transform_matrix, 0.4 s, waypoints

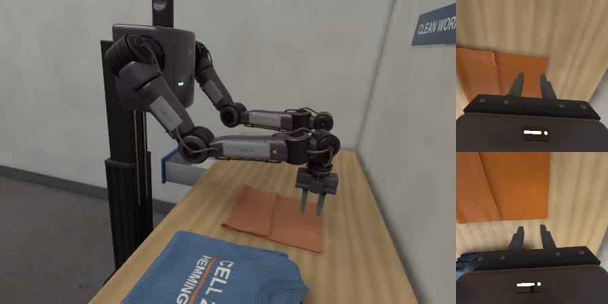R 621 -158 932, 0 0 -100, 100 -1 0, 34. L 627 99 933, -1 0 -100, 100 -1 -1, 34. Base. Camera 554 -921 1372, -24 90 -36, 96 28 7
right matrix: 0.006 1.000 -0.003 0.621 1.000 -0.006 0.002 -0.158 0.002 -0.003 -1.000 0.932; gripper: 0.034
left matrix: 0.010 1.000 -0.006 0.627 1.000 -0.010 0.003 0.099 0.002 -0.006 -1.000 0.933; gripper: 0.034
base: 0.000 0.000 0.000

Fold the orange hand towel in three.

right matrix: 0.006 1.000 -0.004 0.621 1.000 -0.006 0.002 -0.158 0.002 -0.004 -1.000 0.878
left matrix: 0.011 1.000 -0.006 0.627 1.000 -0.011 0.003 0.100 0.003 -0.006 -1.000 0.878
